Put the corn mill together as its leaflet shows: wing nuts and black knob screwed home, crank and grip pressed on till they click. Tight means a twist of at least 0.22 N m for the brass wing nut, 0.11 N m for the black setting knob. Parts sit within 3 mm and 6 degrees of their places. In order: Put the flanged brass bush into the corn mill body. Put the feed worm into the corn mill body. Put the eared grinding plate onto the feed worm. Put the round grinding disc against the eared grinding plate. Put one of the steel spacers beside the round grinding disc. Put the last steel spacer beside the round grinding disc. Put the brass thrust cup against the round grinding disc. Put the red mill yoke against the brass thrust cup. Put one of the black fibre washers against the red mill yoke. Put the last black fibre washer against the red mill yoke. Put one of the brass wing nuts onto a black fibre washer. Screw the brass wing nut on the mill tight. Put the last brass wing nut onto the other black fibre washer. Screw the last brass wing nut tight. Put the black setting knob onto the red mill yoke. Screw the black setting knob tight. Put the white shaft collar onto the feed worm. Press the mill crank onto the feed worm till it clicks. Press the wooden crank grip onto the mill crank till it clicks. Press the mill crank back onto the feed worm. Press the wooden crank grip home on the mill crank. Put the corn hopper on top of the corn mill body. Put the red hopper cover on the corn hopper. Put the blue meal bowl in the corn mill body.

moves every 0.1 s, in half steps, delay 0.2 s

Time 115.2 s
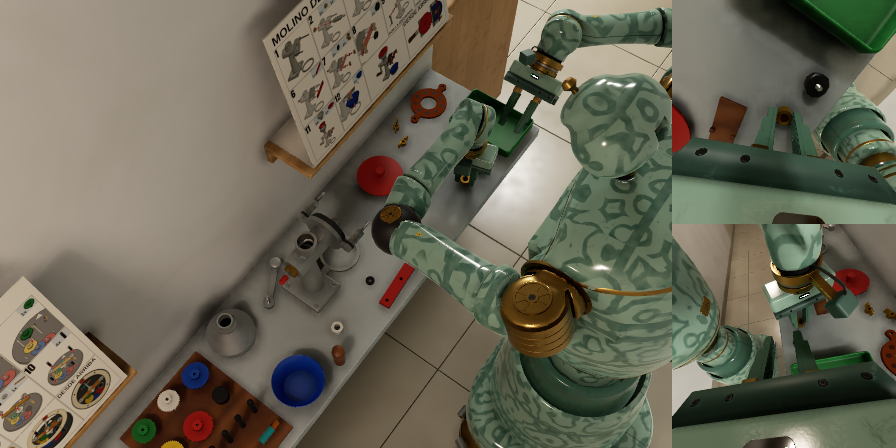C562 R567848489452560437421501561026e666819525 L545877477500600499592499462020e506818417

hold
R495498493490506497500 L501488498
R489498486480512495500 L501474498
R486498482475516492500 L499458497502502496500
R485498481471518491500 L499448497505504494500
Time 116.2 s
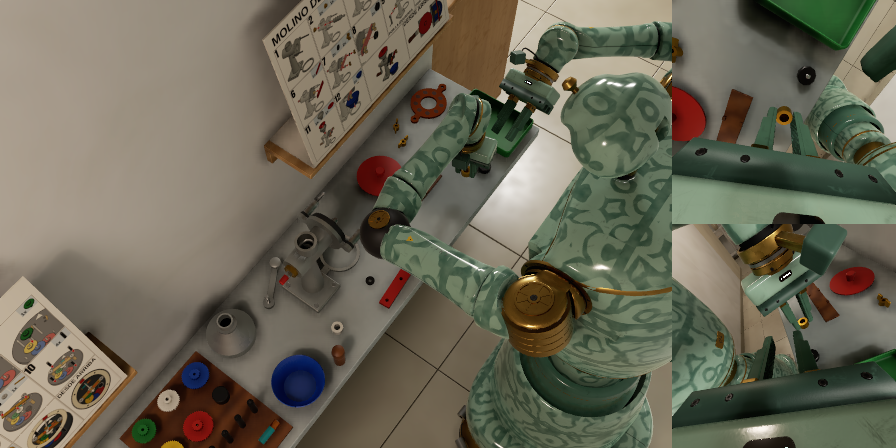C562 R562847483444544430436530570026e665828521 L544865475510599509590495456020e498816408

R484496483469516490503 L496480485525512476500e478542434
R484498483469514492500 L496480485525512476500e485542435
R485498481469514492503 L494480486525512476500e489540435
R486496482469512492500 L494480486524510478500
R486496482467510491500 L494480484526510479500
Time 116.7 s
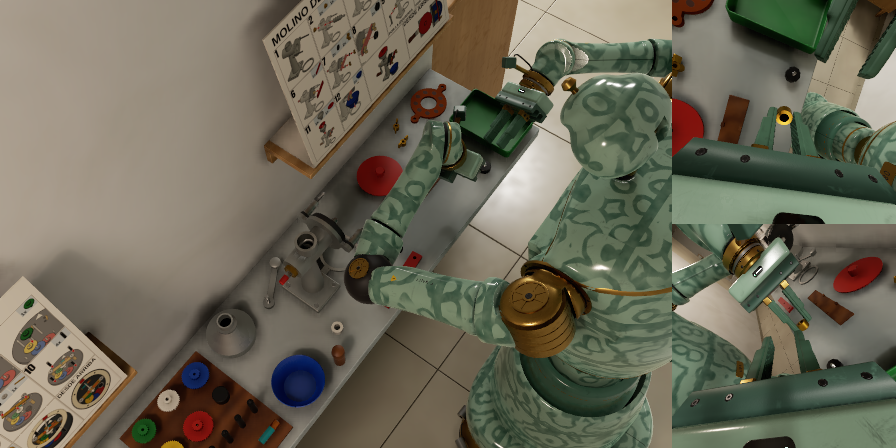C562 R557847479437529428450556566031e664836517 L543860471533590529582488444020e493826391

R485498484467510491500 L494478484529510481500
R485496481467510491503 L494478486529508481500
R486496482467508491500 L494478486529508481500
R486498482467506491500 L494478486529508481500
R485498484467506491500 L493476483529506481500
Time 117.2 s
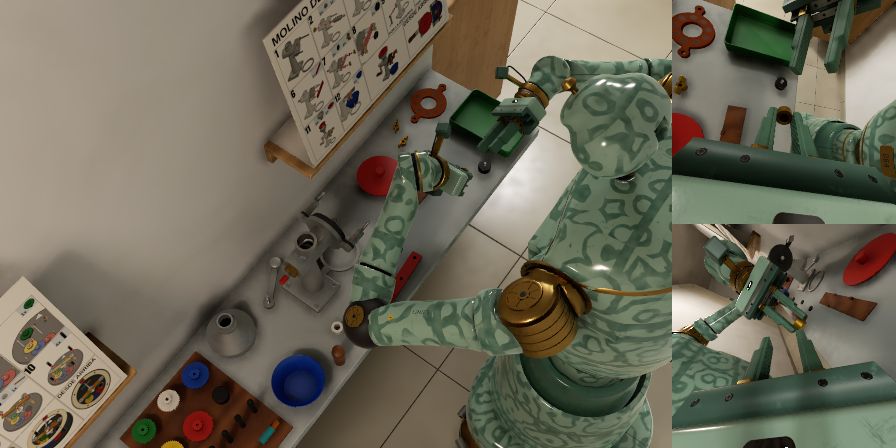C562 R553846474432513428462578550034e663844511 L541854468551572547574490434020e493835374

R485496484467506491500 L493476483529506481500
R486496482467504491500 L493476483532506480500
R486498482466502492500 L493476483531508482500
R485498484464502492500 L491476482531508482500
R485496484464502492500 L490476484529506481500
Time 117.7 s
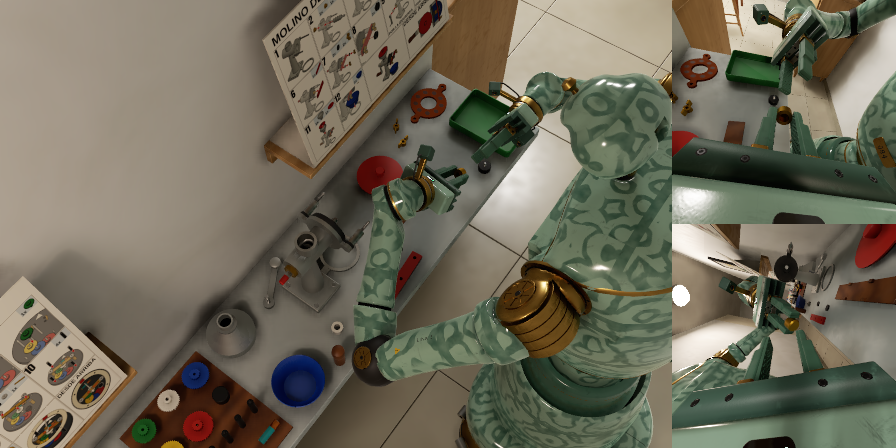C562 R549845470429498429471592527034e661850505 L539849464564550559569496428020e496841362

R485496484467502491500 L494480486526504484500
R485496484469502492500 L496484489519504489500
R482496482477502493500 L497490492510502494500
R480494482488500497500 L499496497504502495500
R486494487496500500500
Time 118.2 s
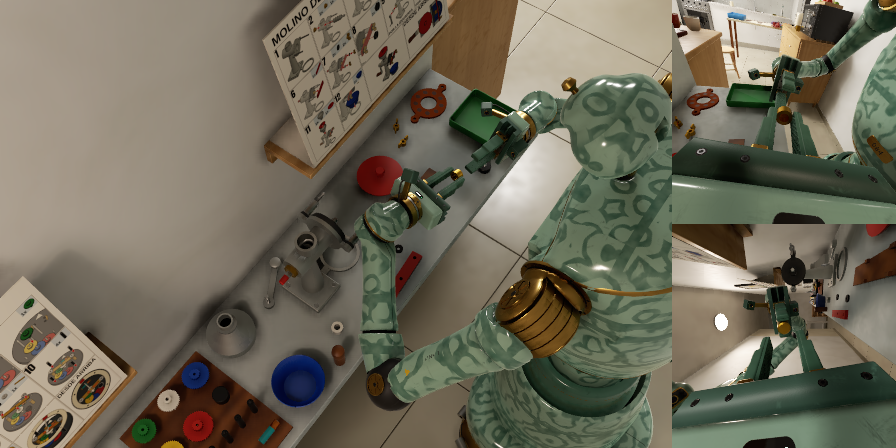C562 R545844465427481434480598494034e657857496 L537843459573524564565506424020e502846354

R493498492
hold
L501498498502500501500
hold
hold
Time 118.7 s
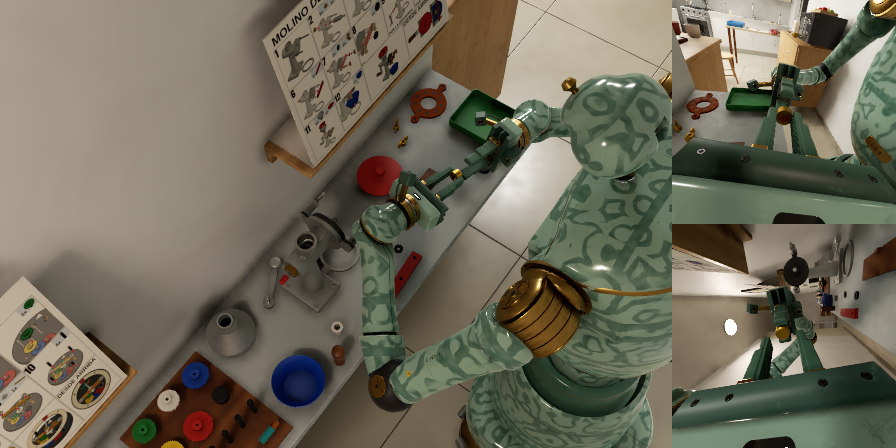C562 R542844463427479435481598491034e654859496 L537843459573522564565505424020e503847354

hold
hold
hold
hold
hold
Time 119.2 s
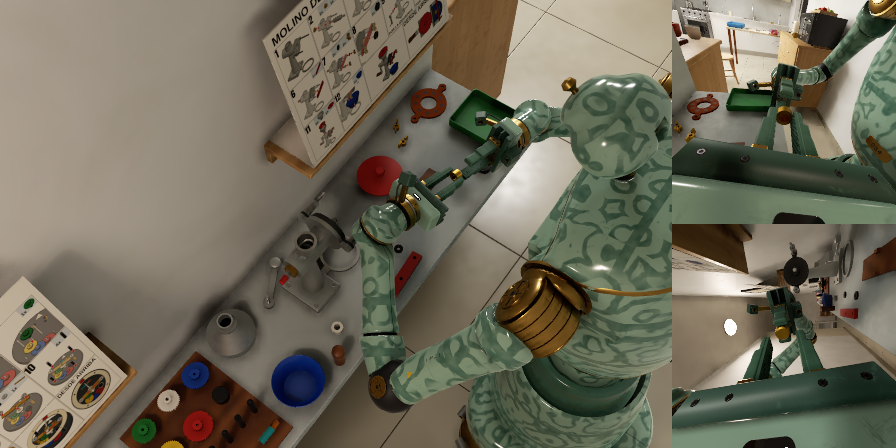C562 R542844463427479435481598491034e655859496 L537843459573522564565506424020e503847354

hold
R496496494
R490492489
R482490482
R478490481
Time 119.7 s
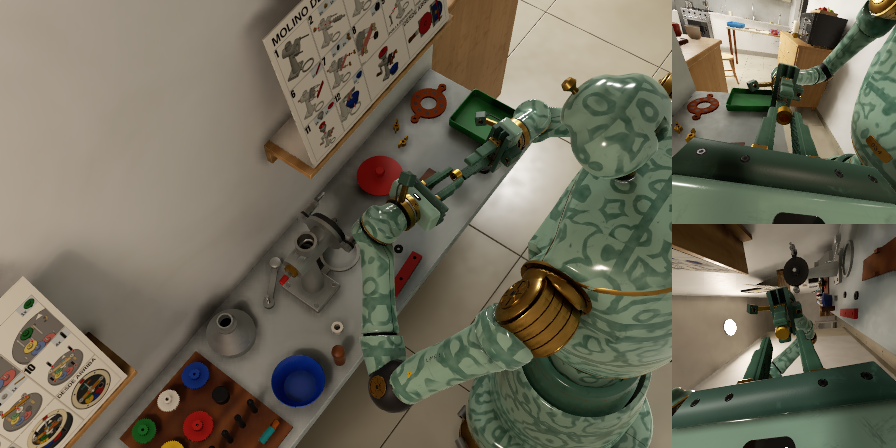C562 R541843462427479435481598491034e653859496 L537843459573522564565506424020e503847354

R483494485
R490496489
hold
hold
R500500500
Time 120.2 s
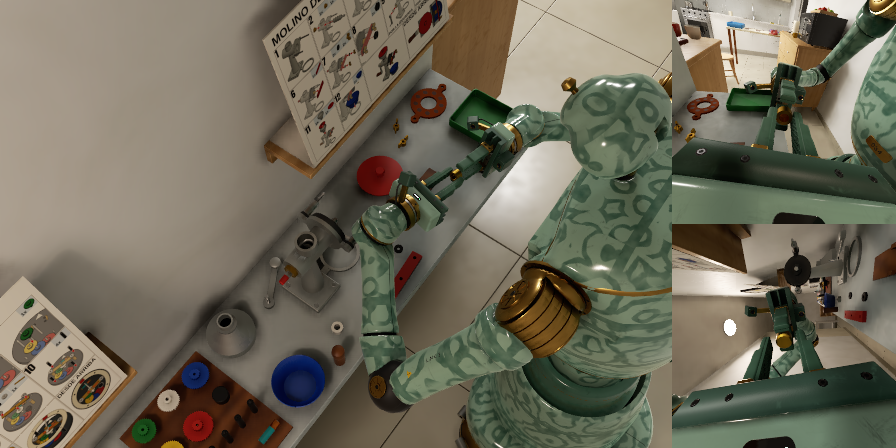C562 R537842458427479435481598491034e650860496 L537843459573522564565506424020e503847354

R500500500500500500466
hold
hold
hold
hold
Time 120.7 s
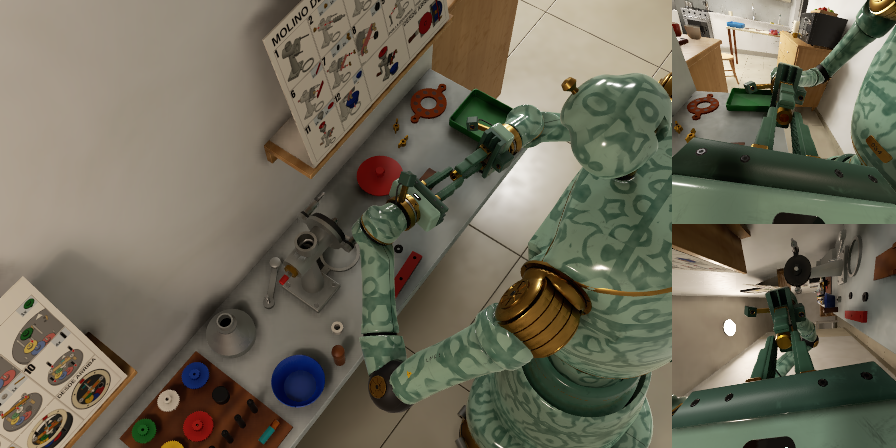C562 R537842458427479435481598491021e649860496 L537843459573522564565506424020e503847354

hold
hold
hold
L502500501500500500516
hold
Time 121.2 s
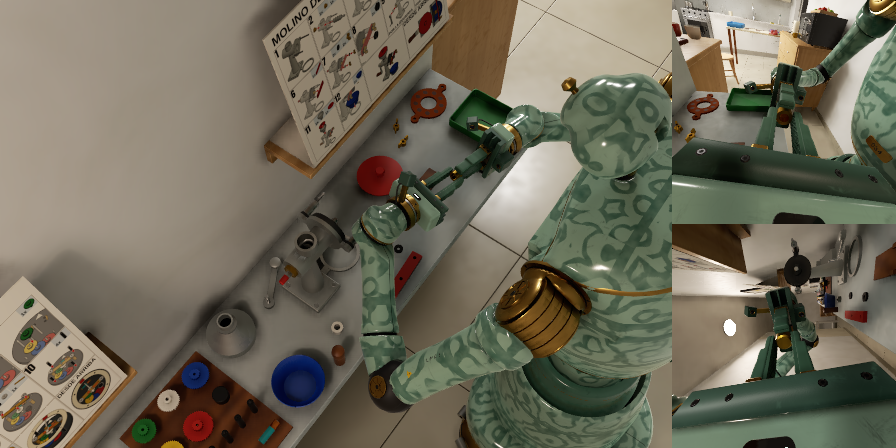C562 R537842458427479435481598491021e649860496 L537843459573522564565506424020e503847354

hold
L501498498
L497498496
L491496491
R504498502 L482494482
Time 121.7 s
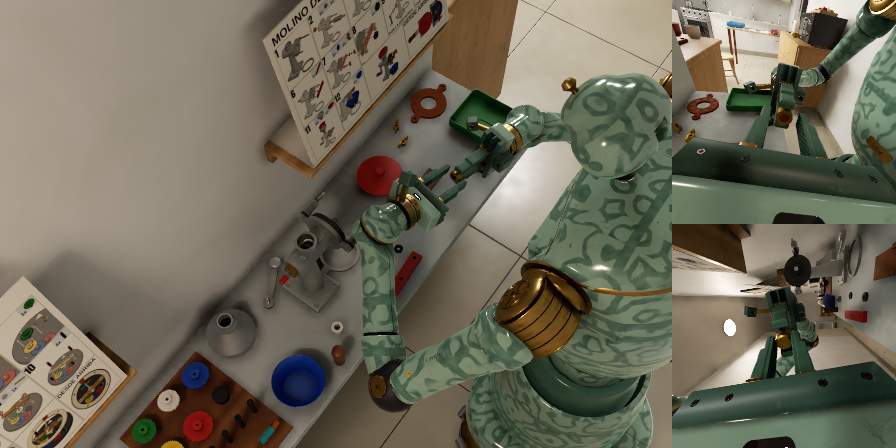C562 R537842458427479435481598491021e649860496 L537843459573522564565506424036e503847354

R510500507 L468492469
R514502511 L457492455496498503500
R512502508 L454500443488494507500
L456510434481490513500
L460514427476488517500
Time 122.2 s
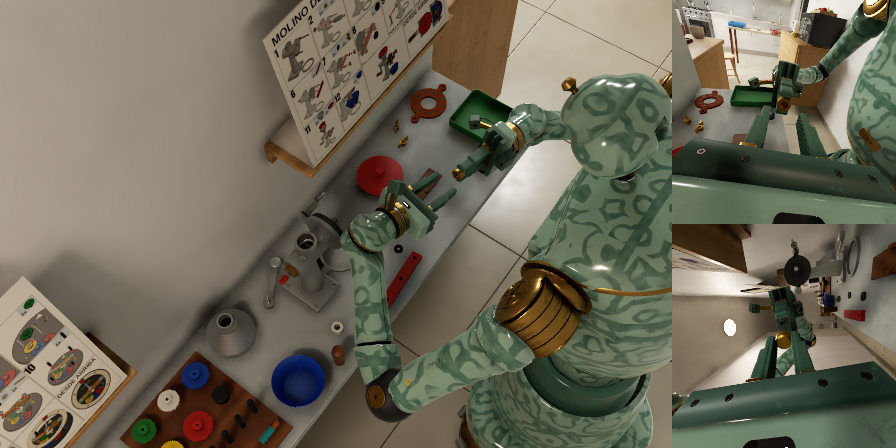C562 R539842460427479435481598491021e652859496 L529841451572524565566506425036e500841344

L459516425475488519500
L459520423473486518500
L462520426474486516500
L466516437480488515500
L471512450483490512500
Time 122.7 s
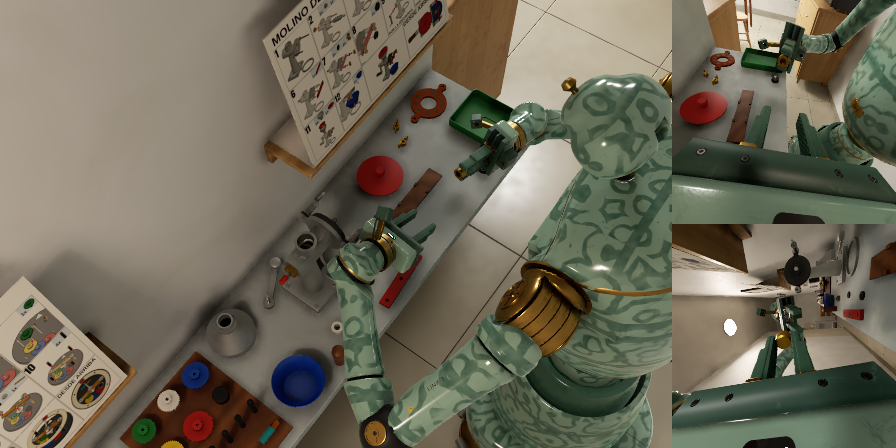C562 R539842460427479435481598491021e652859496 L519845433560547565573501432036e499828327

L481508466487494509500
L490504480493498505500
hold
L499500497499500502500
hold
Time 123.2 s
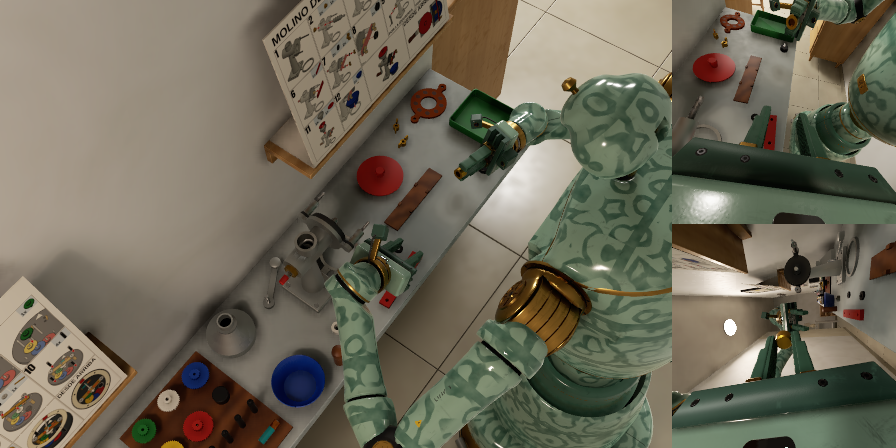C562 R539842460427479435481598491021e652859496 L512848421549561562579499438036e501816316

hold
hold
hold
hold
B500503500
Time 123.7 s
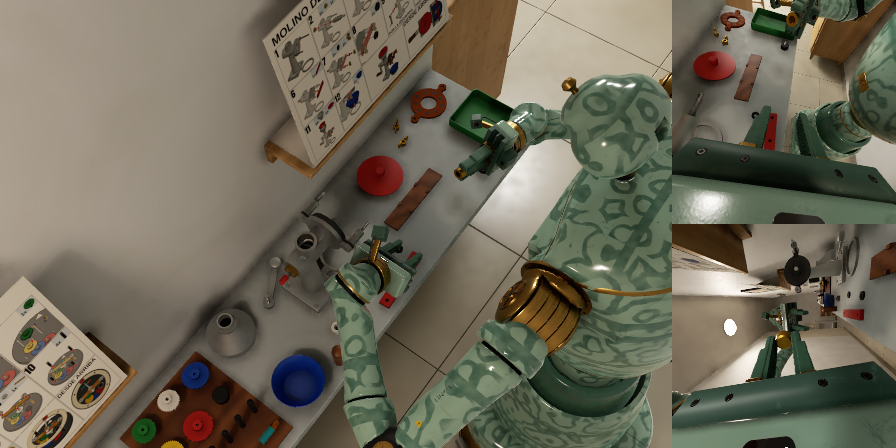C562 R539842460427479435481598491021e652859496 L512848421549562562579499438036e501816316

B500512500
B500523499
B500533499
B500541499
B501548498
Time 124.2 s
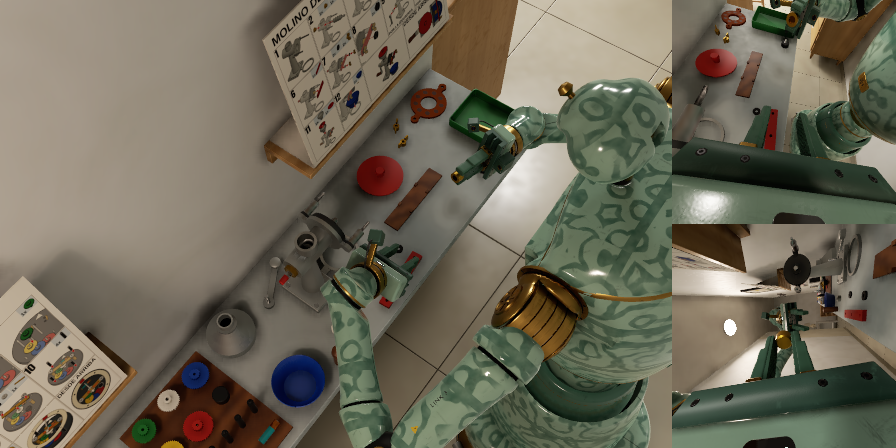C562 R535842455427479435481598491021e646859489 L508848416549562561579499438036e495816309

B501552498
R498500499 B500553498
B500551498
B501547499
B501541499
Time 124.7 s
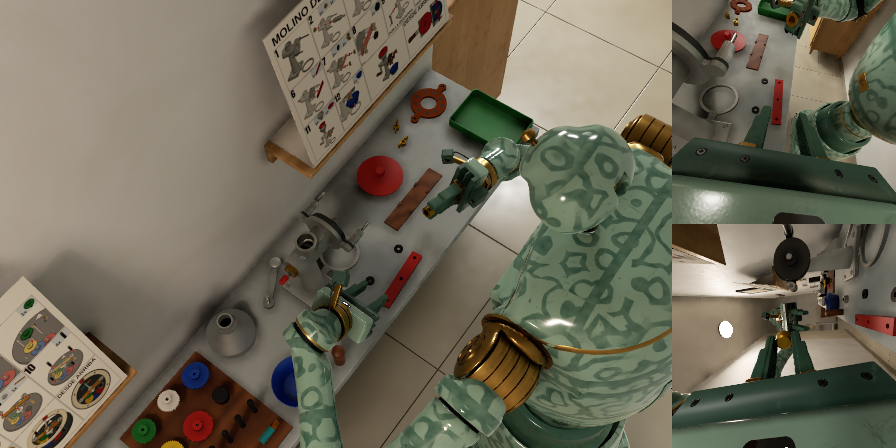C562 R519842434427479435481598491021e630859467 L491848395549562561578499438036e478816289

B500532499
B500522499
B500512500
hold
hold
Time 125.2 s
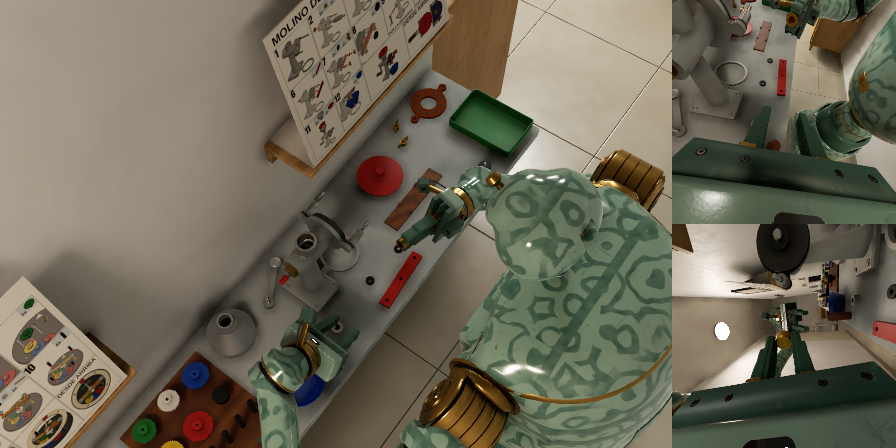C562 R508842420426479435481598491021e621859455 L481848382550562561578499437036e468816277

hold
hold
R500482496503498499500
R498464495505496498500
R492448498508492497500
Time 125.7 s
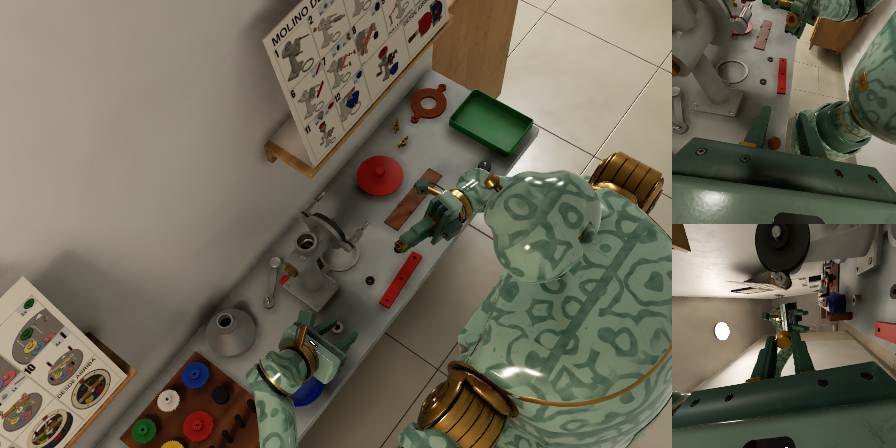C562 R508842420426479435481598491021e621859455 L480848381550562561578499437036e468816277

R484442506511488496500
R472464531512488497500
R460496561512490497500
R451518574512490497500
R445526573512490497500
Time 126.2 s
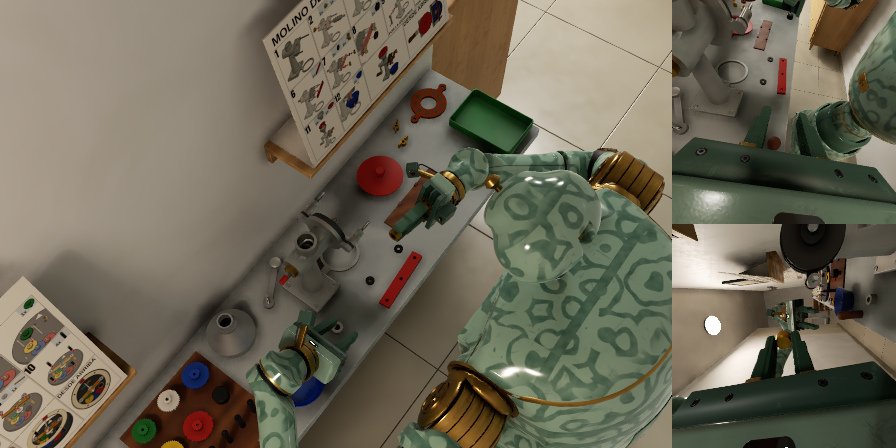C562 R504831422431487428484599498021e613853468 L480848381550562561578499437036e468816277

R438532568513490495500
R436536558513490495500
R441528531508494497500
R447518503505498498500
R462510486505500498500
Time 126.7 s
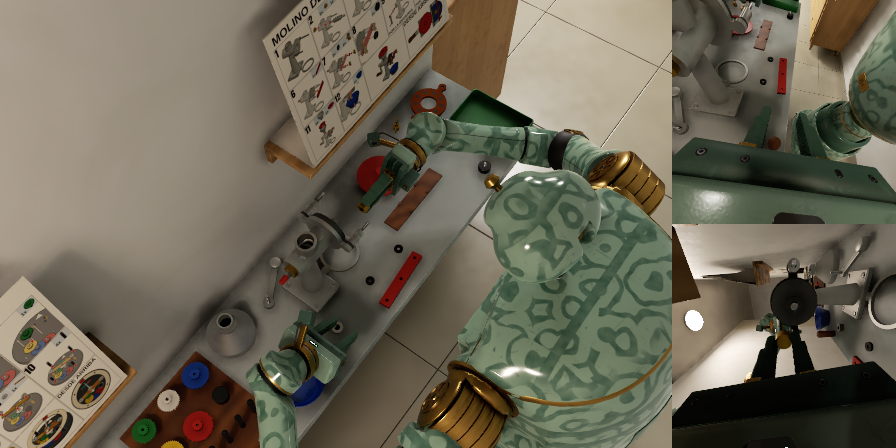C562 R487840442440498420486599508021e590847475 L480848381550562561578499437036e468816277

R480504482
R491500487
hold
R499498497
hold
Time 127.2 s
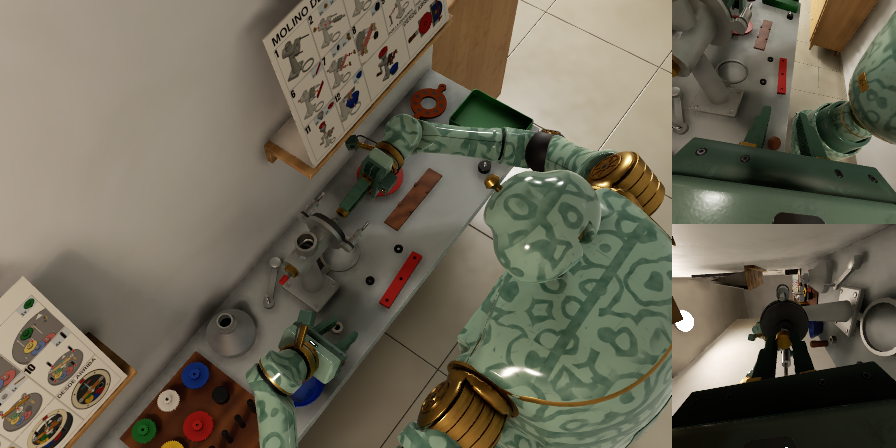C562 R480842439440501420487599511021e585847474 L480848381550562561578499437036e468816277

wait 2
R499500497
R498502495
R495502493
R493500492500502500500
R495500493
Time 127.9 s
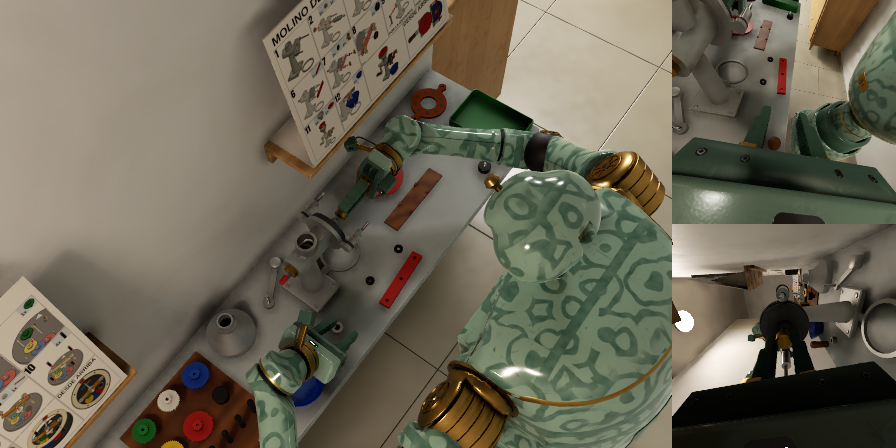C562 R479842438440501420487599511021e584847473 L480848381550562561578499437036e468816277

R495500491
R497498492
R496498494
hold
hold
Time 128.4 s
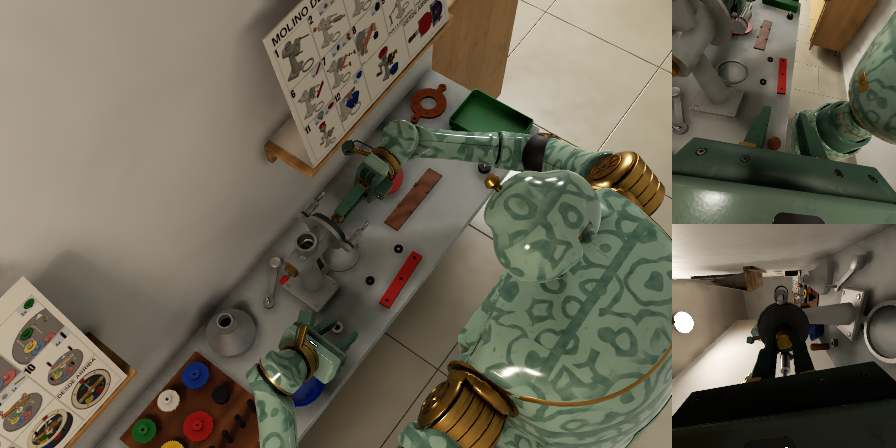C562 R478842436440501420487599511021e583847472 L480848381550562561578499437036e468816277

hold
R498498495
R495498491
R495498491
R496500494
R497500496
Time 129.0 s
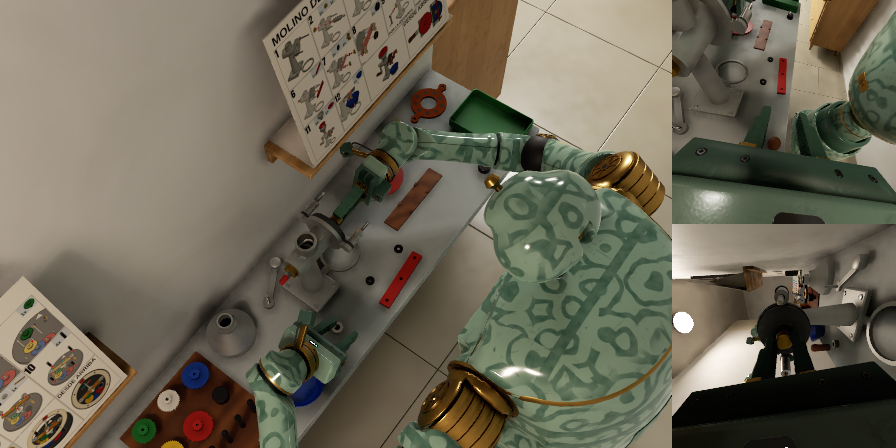C562 R477842435440501420487599511021e582848472 L480848381550562561578499437036e468816277

hold
hold
hold
R502498501500500500512
hold
hold
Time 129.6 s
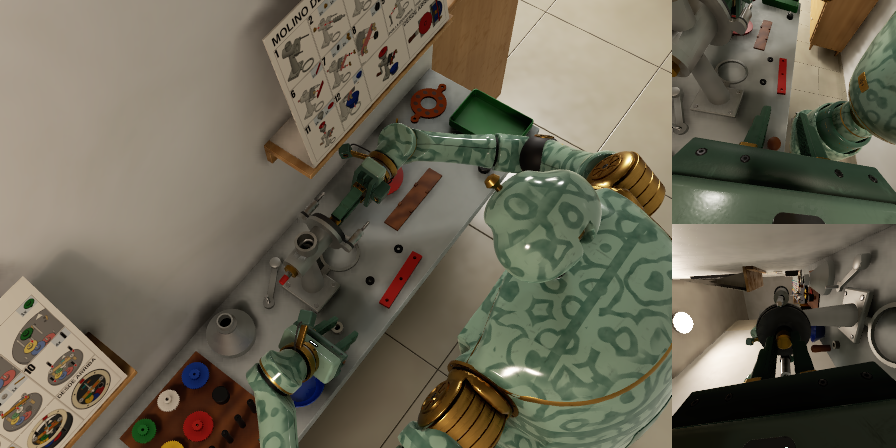C562 R476842434440501420487599511021e582848472 L480848381550562561578499437036e468816277

hold
R502500501
R509500509
R517500519
R528498534
R536498544
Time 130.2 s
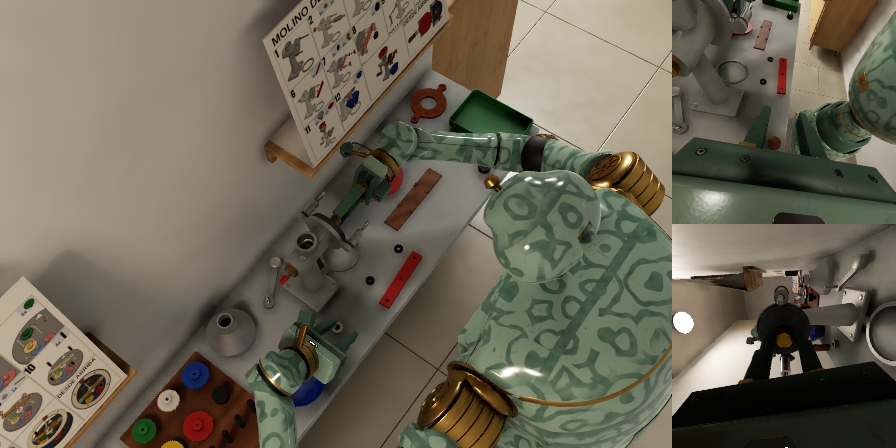C562 R478842437440501420487599511033e583847473 L480848381550562561578499437036e468816277

R533498538
R520498523
R508500511
hold
hold
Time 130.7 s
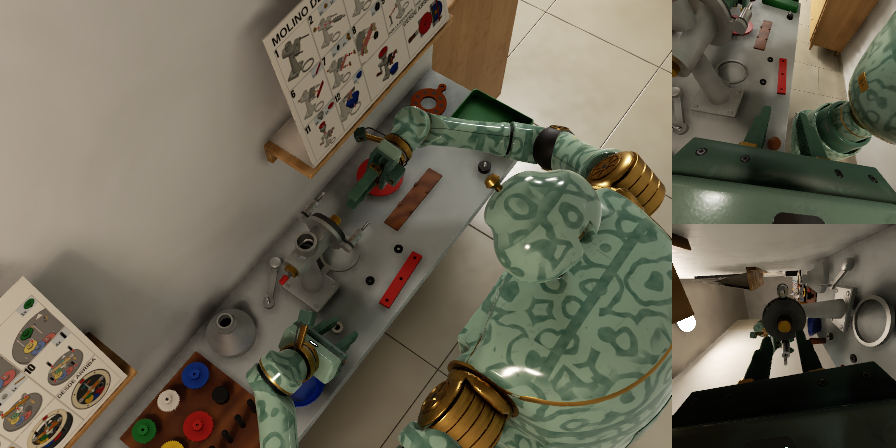C562 R484842445439501420487599511033e589846476 L480848381550562561578499437036e468816277

hold
hold
hold
R501500498
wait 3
R508496493511498501500
R516494485523496502500
R522492482531494504500
R527492482536494504500
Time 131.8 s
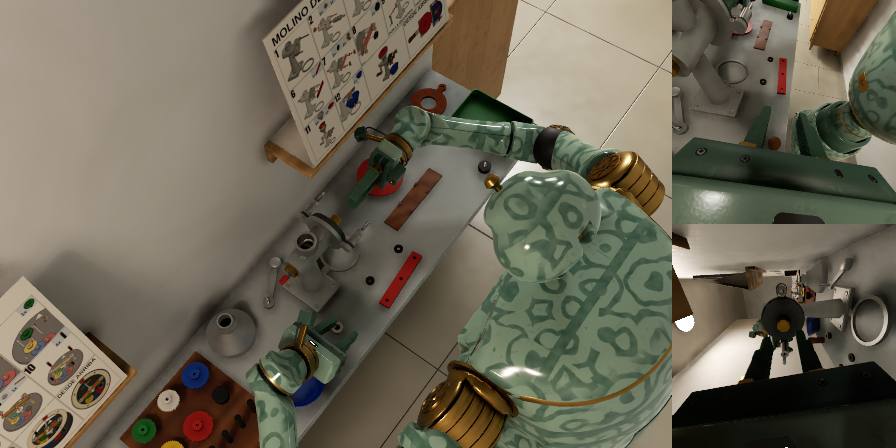C562 R485842444440505420486598516033e590844478 L480848381550562561578499437036e468816277

R527494480537494502500
R527492480539492503500
R526494479539490503500
R524498478537490502500
R522502477535488501500e498476514
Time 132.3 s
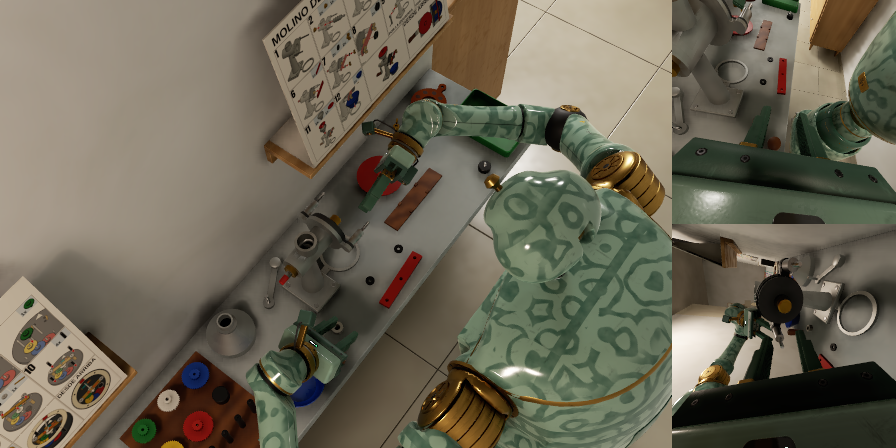C562 R492840439444529422481586546033e594836485 L480848381550562561578499437036e468816277

R522504477535486501500
R519508474535486501500
R517512473534484499500
R516516472534482499500
R516518472532480498500
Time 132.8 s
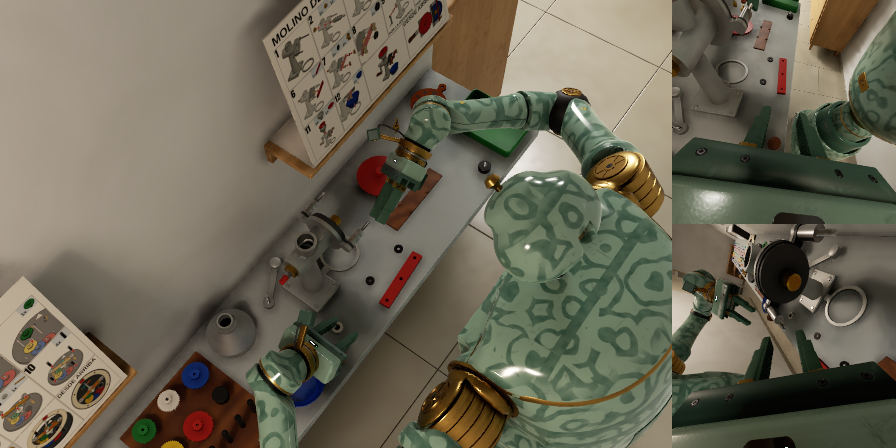C562 R498842432452553430472566569033e592829488 L480848381550562561578499437036e468816277

R516518472532480498500
R513520473532480498503
R514520471532480498500
R513518473533480496500
R513518473535480497500
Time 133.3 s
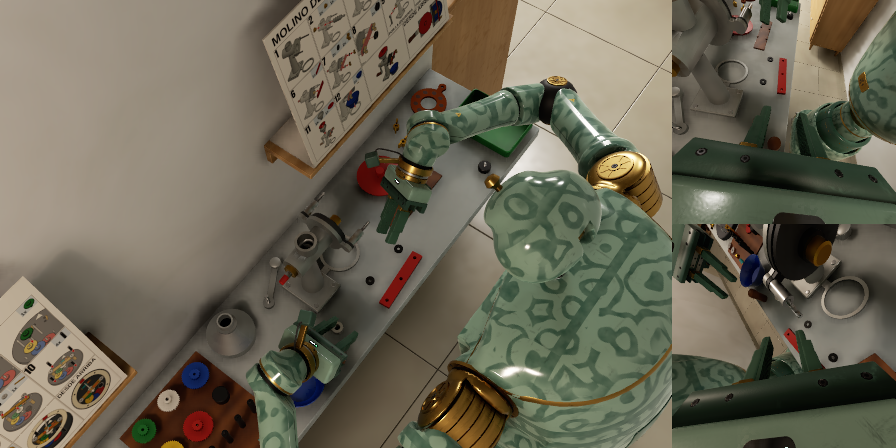C562 R502848425465573442459544580036e583822490 L480848381550562561578499437036e468816277

R515520474534480499500
R514520476530478497500
R511520481529478494500
R510524485529478494500
R508526488529476494500
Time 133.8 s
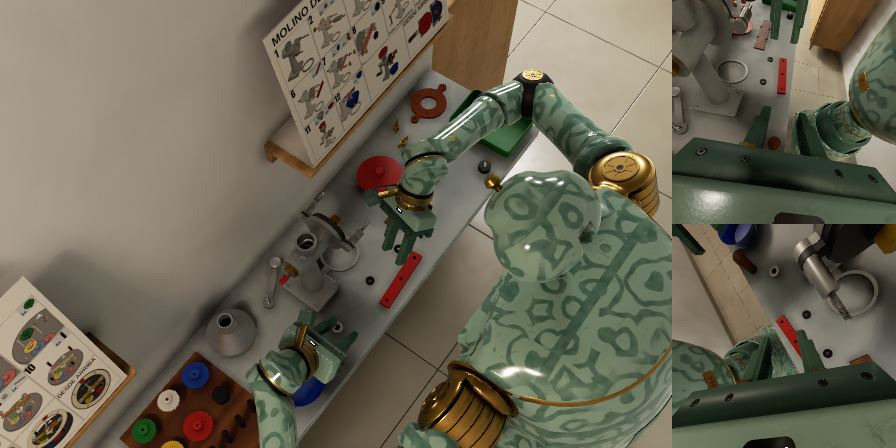C562 R505853418476589461444520580036e570815488 L480848381550562561578499437036e468816277

R508528493528476492500
R508532497528476489500
R506534501526474488500
R505534503524474487500
R505536504524474487500
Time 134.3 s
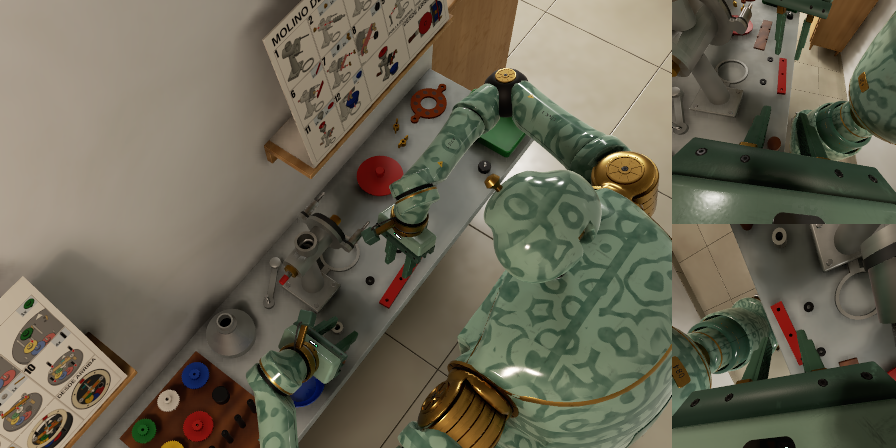C562 R507861417488597480429506570036e560809484 L480848381550562561578499437036e468816277

R505536504521478488500
R504536502514486494500
R502534501506494496500
R502524501
R502510501
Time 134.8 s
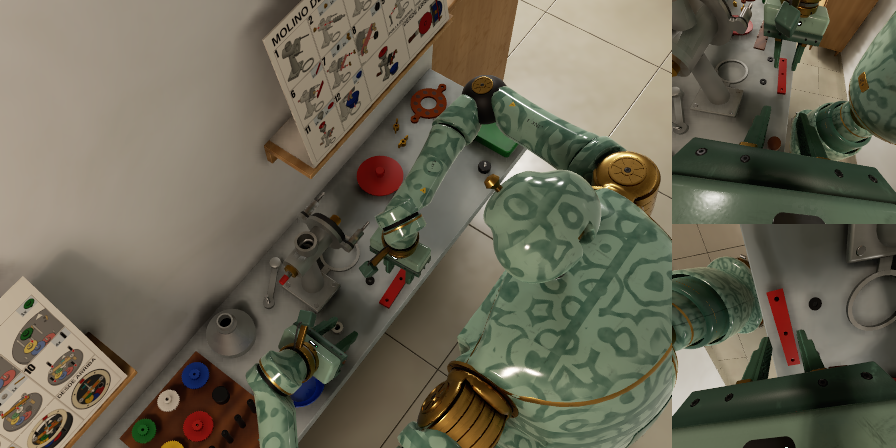C562 R508872418501600499416501554036e549806477 L480848381550562561578499437036e468816277

hold
R501500498
hold
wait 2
R503506504
R505516509
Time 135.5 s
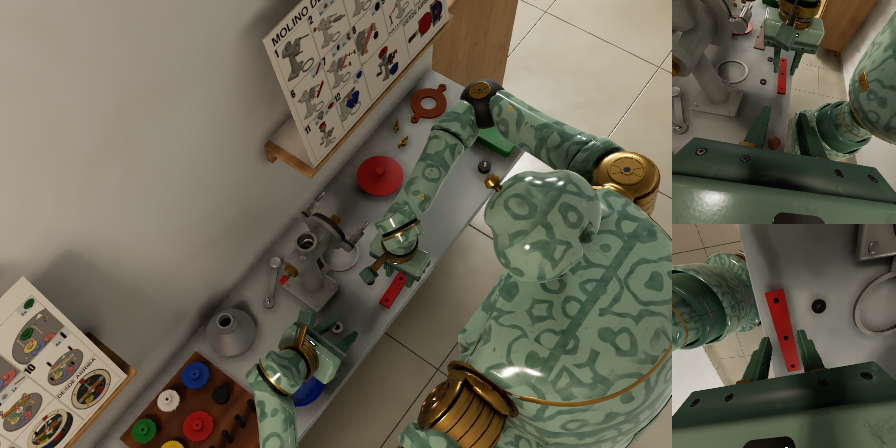C562 R508874418501600499416501554036e549807477 L480848381550562561578499437036e468816277

R505522509
R503524504
R502518501
R500510500
R500504500
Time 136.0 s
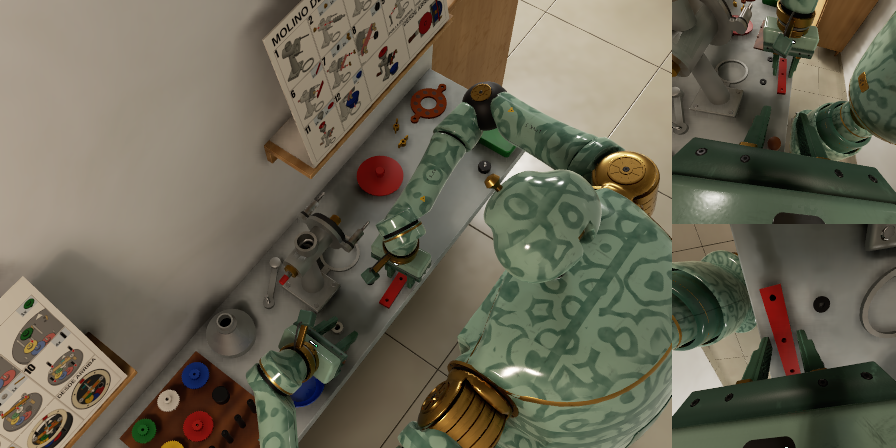C562 R509879419501600499416502554036e551810477 L480848381550562561578499437036e468816277

hold
R501502498500498500464
hold
R503500499500500500500
hold
hold
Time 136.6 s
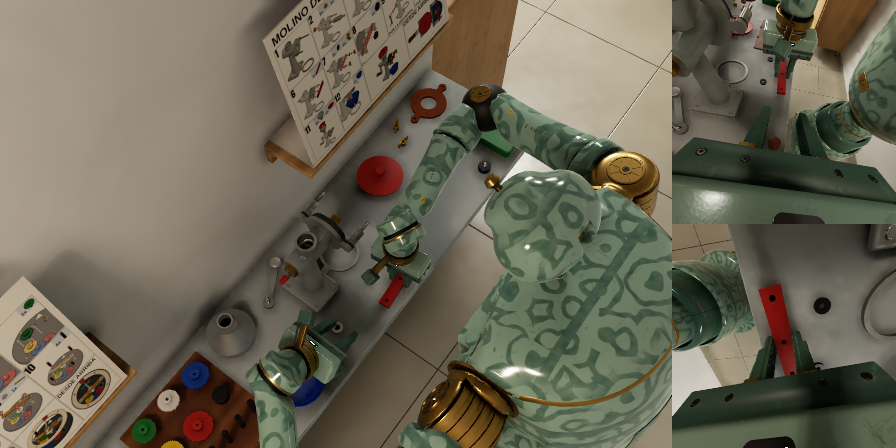C562 R509880419501600500416501554023e551810477 L480848381550562561578499437036e468816277

hold
R501488498
R501472498
R502452501496504503500
R504442506492508503500
R506448510487514505500
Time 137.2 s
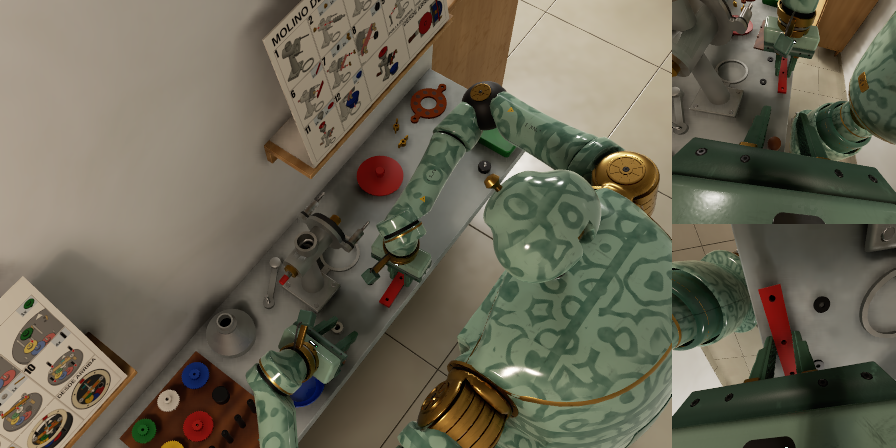C562 R509876419501600499416501554023e551807478 L480848381550562561578499437036e468816277

R507462512480522508500
R509470513478526509500
R510472516475528510500
R510474516475528510500
R510474516475528510500
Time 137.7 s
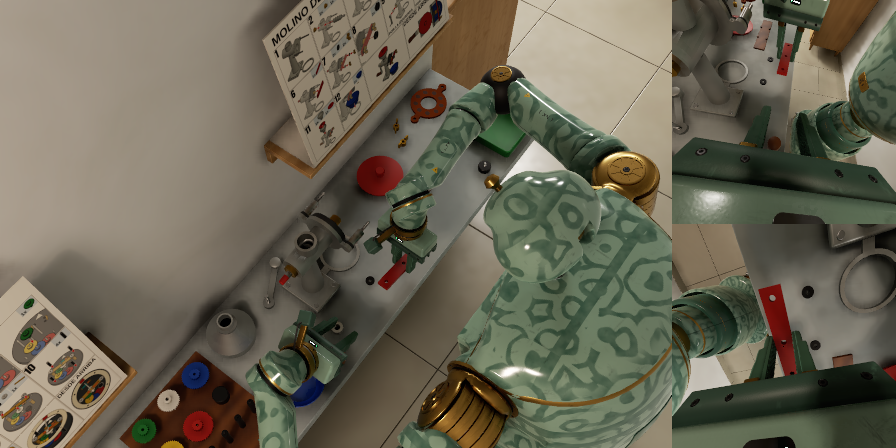C562 R511865422493598484427506568023e564808487 L480848381550562561578499437036e468816277

R510472516475528510500
R509470518477528511500
R507470517475528510500
R507472517475526510500
R510472516474526508500
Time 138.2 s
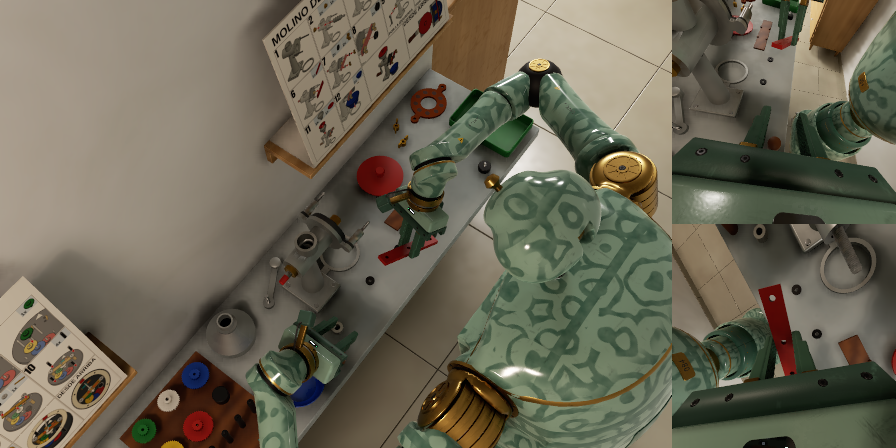C562 R513857427477591465446517582023e583814493 L480848381550562561578499437036e468816277

R512472517472524507500
R507472517471522506500
R505474518470522503500
R496480518469520500500
R487484518468520502500
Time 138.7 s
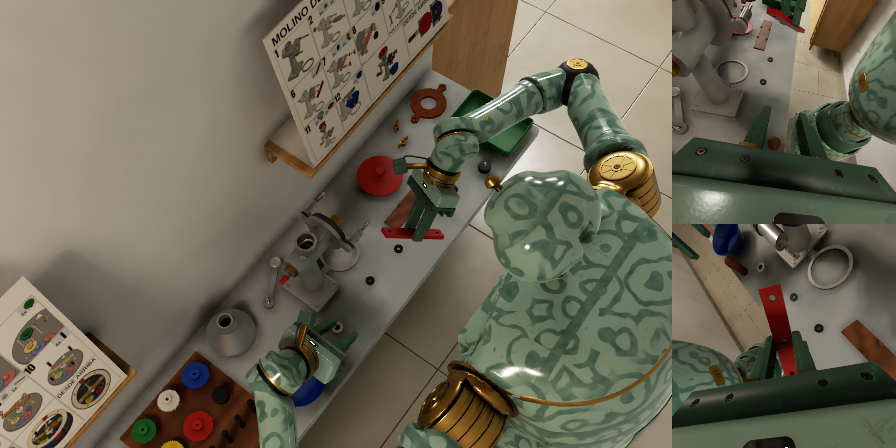C562 R515850431463579452463535586023e597817494 L480848381550562561578499437036e468816277

R478488518466520501500
R473492518467518500500
R471494519467516500500
R469494518465516499500
R469492518465514499500
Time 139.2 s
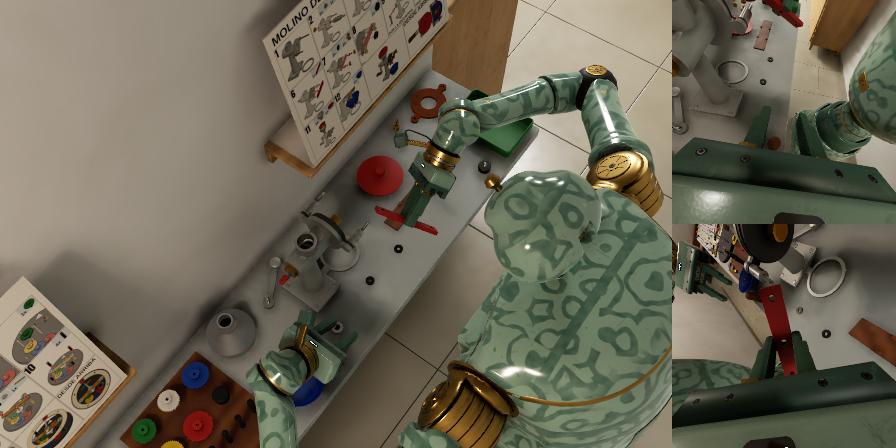C562 R510846436452561437480563575023e605822492 L480848381550562561578499437036e468816277

R471492519463512498500
R473492518463510498500
R472492517464510496500
R471492519464510496500
R471492519462508495500
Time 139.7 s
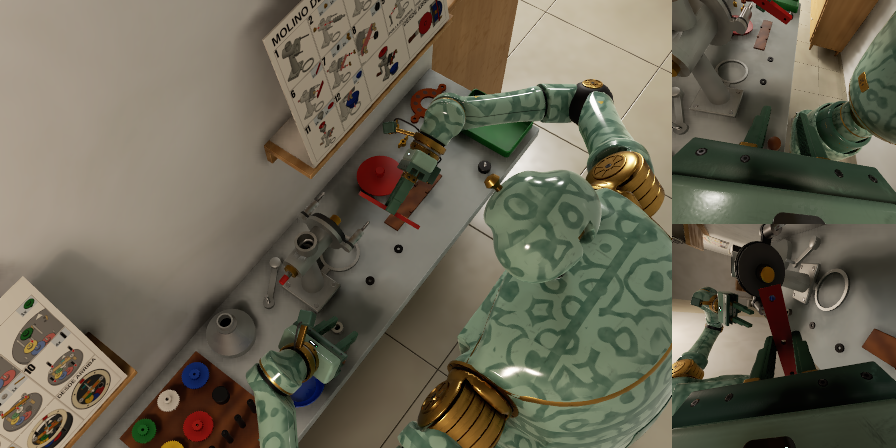C562 R501845441445539426490585552023e603830488 L480848381550562561578499437036e468816277

R473492520462508495500
R472492522462508495500
R472494522462508495500
R471492519464508496500
R469494505470508497500
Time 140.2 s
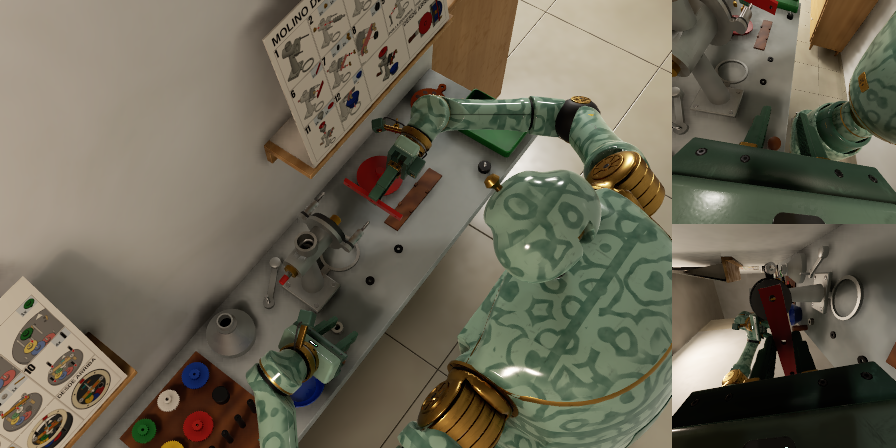C562 R494843446442517421497597523023e599836485 L480848381550562561578499437036e468816277

R468494489479506499500
R472496480489502499500
R479498479
R489498486
R495498491
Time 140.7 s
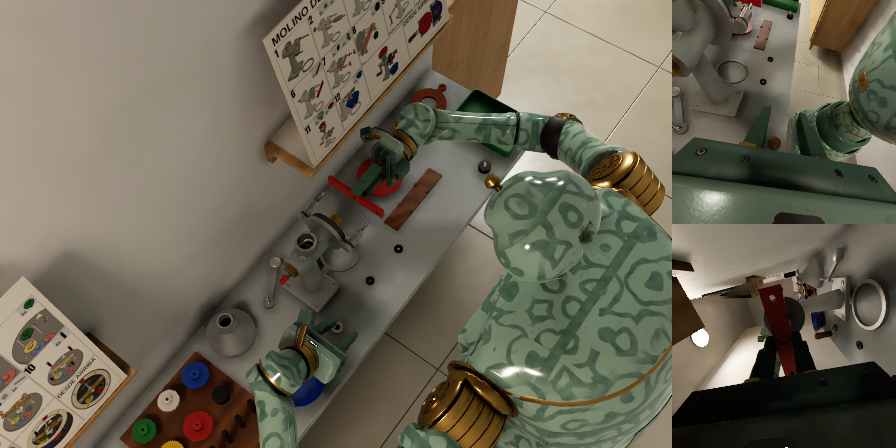C562 R485842446438500422501600500023e591842479 L480848381550562561578499437036e468816277

hold
hold
hold
R501498498
R498498495
R495498491
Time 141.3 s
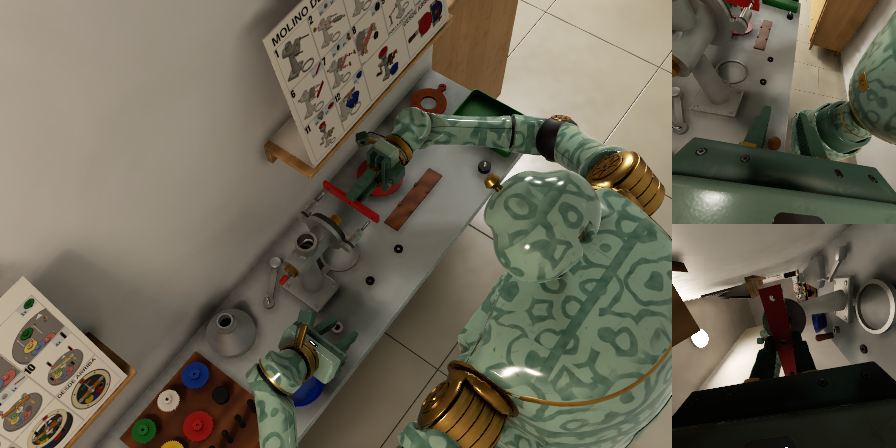C562 R484842444438501422501600500023e590842479 L480848381550562561578499437036e468816277

R494498490501500498500
R495498491
R495500491
R495500491
R496498494
